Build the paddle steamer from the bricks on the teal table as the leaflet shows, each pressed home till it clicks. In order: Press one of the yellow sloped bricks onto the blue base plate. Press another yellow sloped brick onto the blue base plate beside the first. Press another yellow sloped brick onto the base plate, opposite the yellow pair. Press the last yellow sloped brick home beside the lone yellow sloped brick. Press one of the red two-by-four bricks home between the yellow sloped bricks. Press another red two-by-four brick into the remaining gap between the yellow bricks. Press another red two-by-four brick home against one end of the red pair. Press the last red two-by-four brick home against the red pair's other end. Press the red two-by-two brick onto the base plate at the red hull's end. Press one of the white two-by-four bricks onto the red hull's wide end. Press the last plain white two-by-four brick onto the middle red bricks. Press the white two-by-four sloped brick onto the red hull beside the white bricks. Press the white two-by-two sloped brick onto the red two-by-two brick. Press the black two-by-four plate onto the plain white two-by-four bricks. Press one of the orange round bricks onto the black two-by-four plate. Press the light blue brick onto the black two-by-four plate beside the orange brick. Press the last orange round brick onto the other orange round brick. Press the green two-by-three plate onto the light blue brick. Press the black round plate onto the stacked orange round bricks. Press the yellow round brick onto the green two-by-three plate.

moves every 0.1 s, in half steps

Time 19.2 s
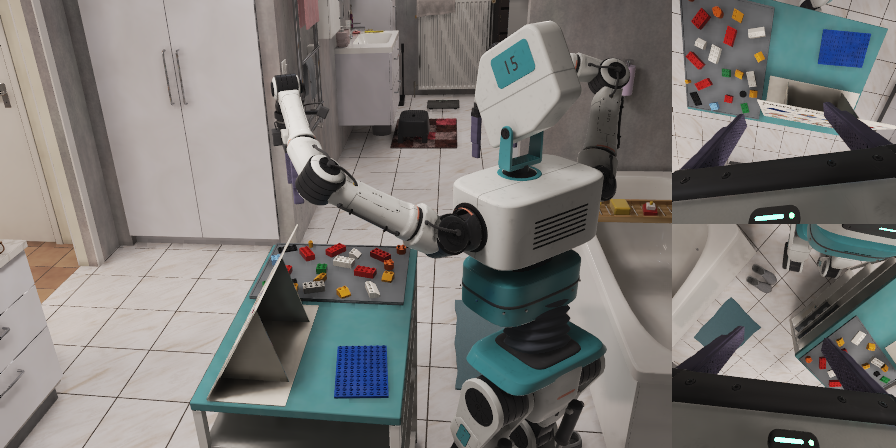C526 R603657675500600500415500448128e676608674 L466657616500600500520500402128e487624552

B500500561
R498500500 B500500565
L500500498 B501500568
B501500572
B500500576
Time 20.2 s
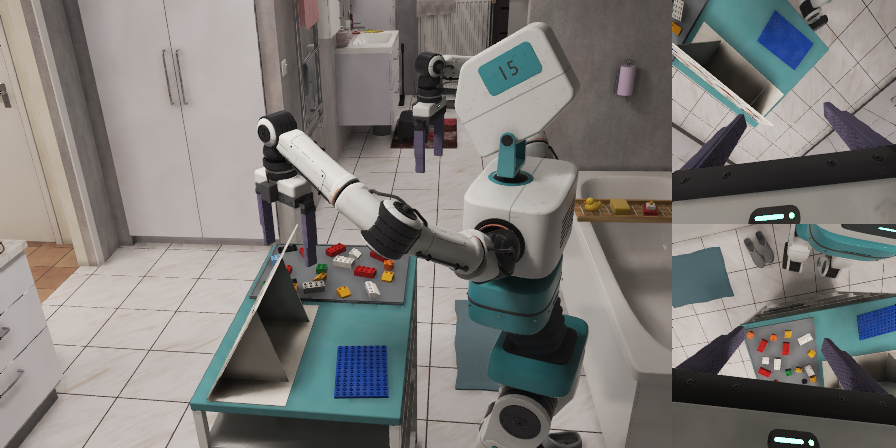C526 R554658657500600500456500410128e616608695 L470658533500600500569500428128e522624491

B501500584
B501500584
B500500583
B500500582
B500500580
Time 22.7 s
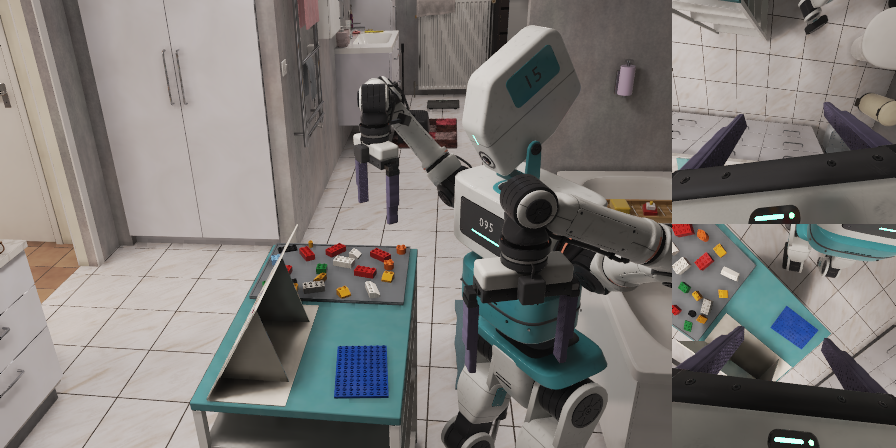C526 R517657584500600500544500410128e525608656 L561658442500600500599500511128e627624456

R500524500500500500460
R500540500500500500460
R498550504500504500500
R493546516500522500460e499512522
R489536530500544500460e509508530
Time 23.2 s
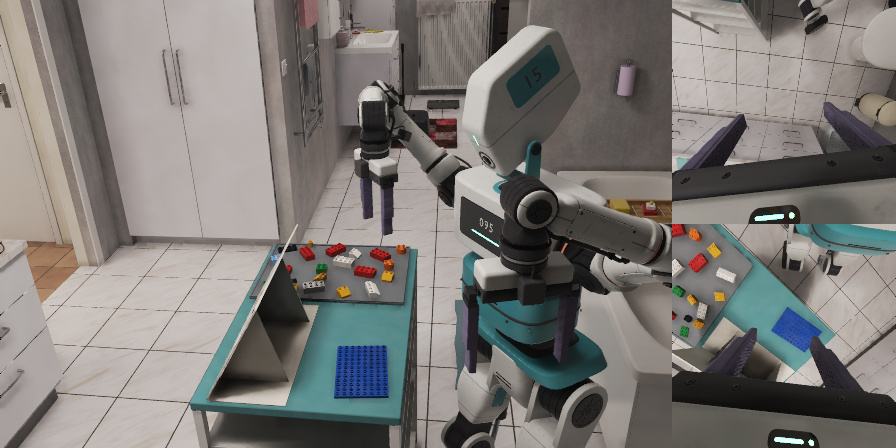C526 R516667584500600500541500409088e523612659 L561658442500600500599500511128e627624456

R485530537500562500500e507516538
R484530541500572500500e497528540
R485530539500574500500e495532538
R485528537500576500500e495532534
R485526535500576500500e497532532
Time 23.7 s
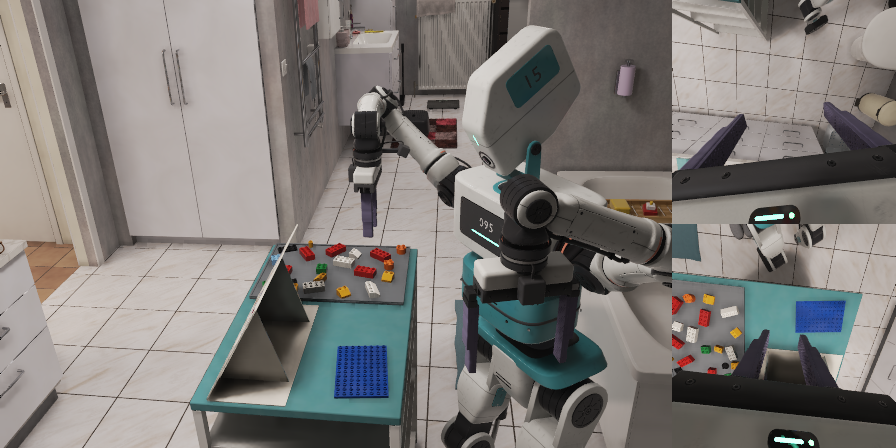C526 R512676596500600500473500404048e523619670 L561658442500600500599500511128e627624456

R487526534502576500500e495532530
R487526534502576500500
R487526532500576500500e497534528
R489526530500576500500
R489526530500576500500e499532524
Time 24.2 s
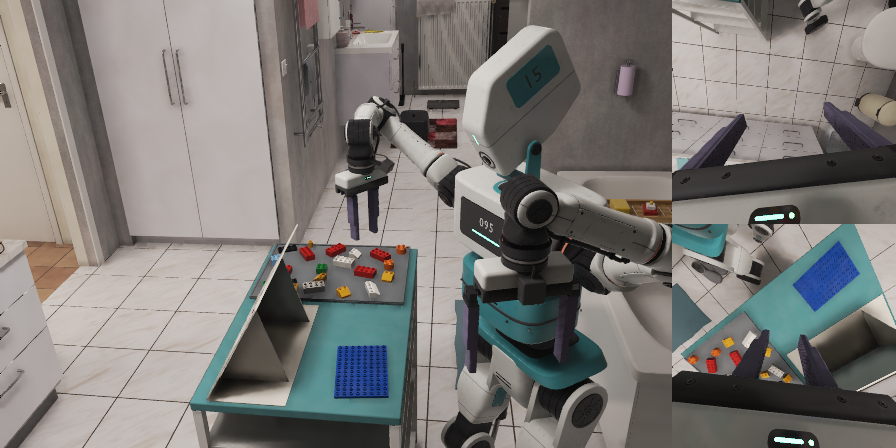C526 R508683605500600500416500446048e522627678 L561658442500600500599500511128e627624456

R487524530502576502500e501530524
R487524530502576500500
R489524530500576500500
R489522530500576500500e503536524
R489524528500576500500
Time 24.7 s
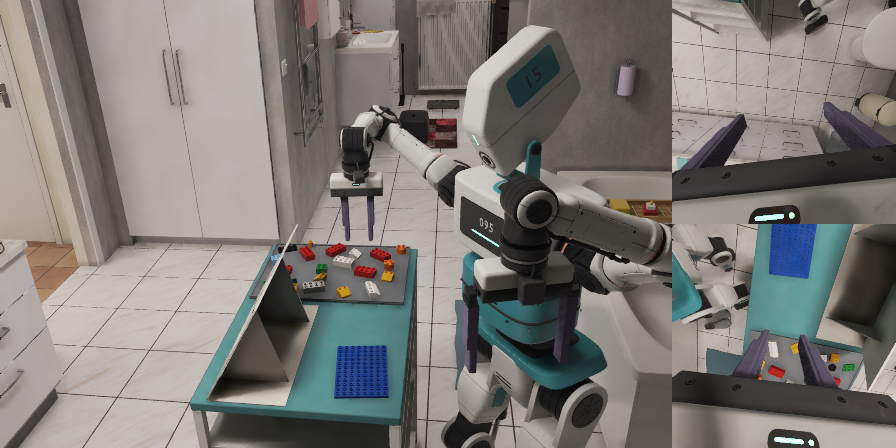C526 R505690613500600500401500515048e523636684 L562658442500600500599500511128e627624456

R487524528502576500500
R489524530502576502500
R489524530500576502500
R489524530500576500500
R487524530500576500500
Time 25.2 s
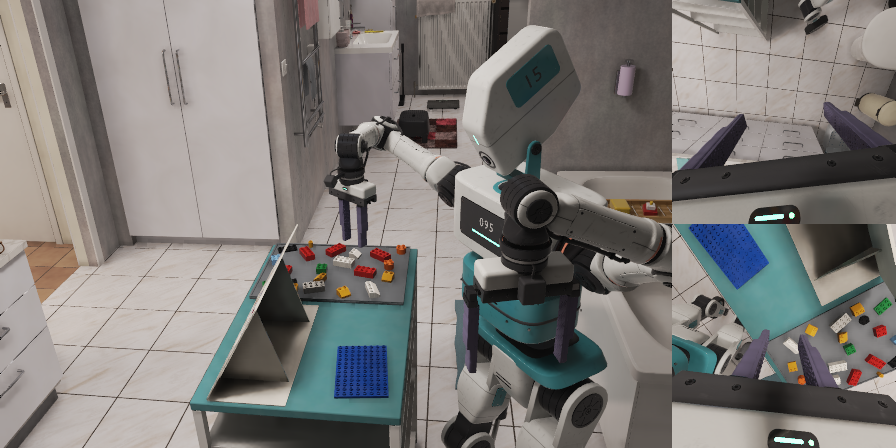C526 R502697621500600500436500577048e526645690 L562658442500600500599500511128e627624456

R487524530502576500500
R489526530502576500500
R487528530500576500500
R487530532500576502500
R487534534502576500500
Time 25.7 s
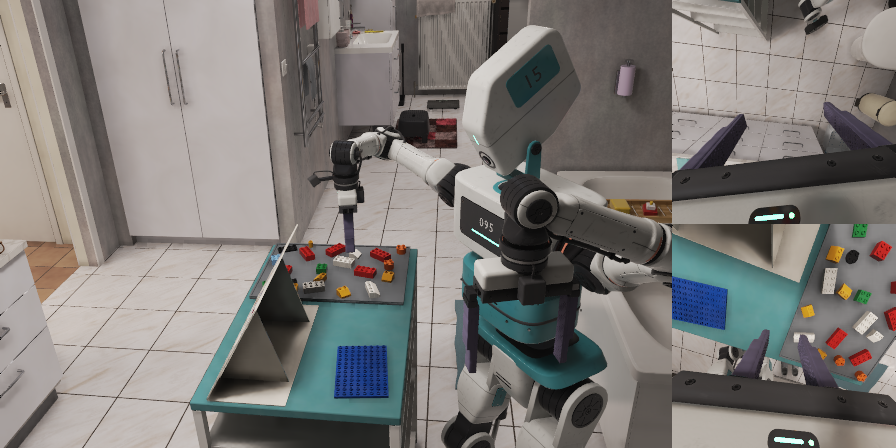C526 R499704629500600500504500600048e530655695 L561658442500600500599500511128e627624456

R487540534502576500500
R485548535500576500500
R485556537500574502500
R485570539502572502500
R485582537502566500500
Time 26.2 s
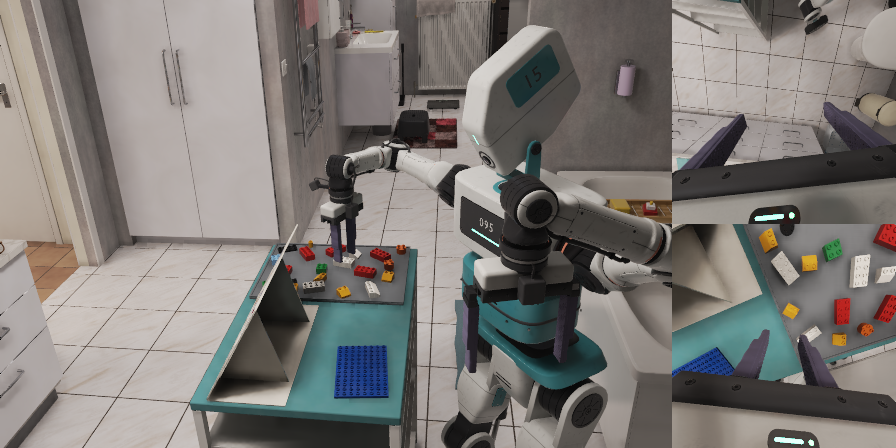C526 R495719639500600500568500573048e536667700 L562658442500600500599500511128e627624456

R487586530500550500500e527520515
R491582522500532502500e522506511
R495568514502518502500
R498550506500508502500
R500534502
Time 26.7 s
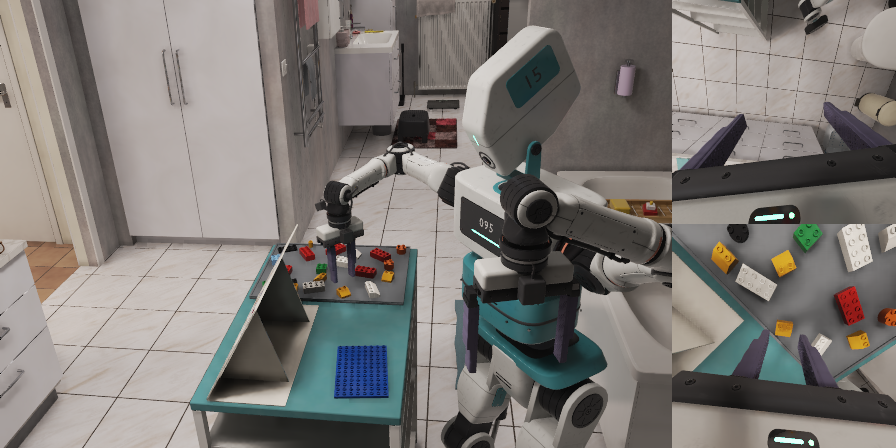C526 R493738645500600500586500551048e541669702 L562658442500600500599500511128e627624456

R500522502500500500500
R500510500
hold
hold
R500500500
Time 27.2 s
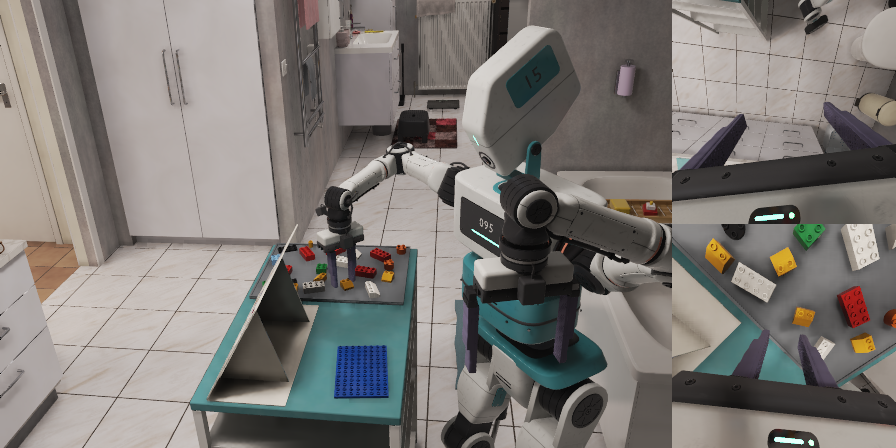C526 R492742645500600500586500550048e541669702 L561658442500600500599500511128e627624456

hold
hold
R502500510500502500500
R505498522500504500500
R507500532500506500500
